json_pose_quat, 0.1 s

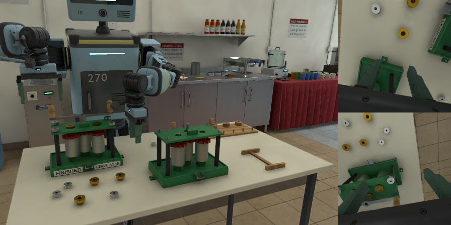R 442 -303 327, 0 1 -100, -1 -100 0, 110. L 546 3 176, 0 -2 -100, -100 -4 0, 52. Base. Camera 1473 -272 540, -88 39 -27, 40 91 1
{"right": {"position": [0.442, -0.303, 0.327], "rotation": [0.003, -1.000, 0.005, 0.001], "gripper": 0.110}, "left": {"position": [0.546, 0.003, 0.176], "rotation": [0.009, 0.722, -0.692, 0.008], "gripper": 0.052}, "base": [0.000, 0.000, 0.000]}

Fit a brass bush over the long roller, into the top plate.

{"left": {"position": [0.537, -0.031, 0.139], "rotation": [0.046, 0.724, -0.687, 0.046]}}
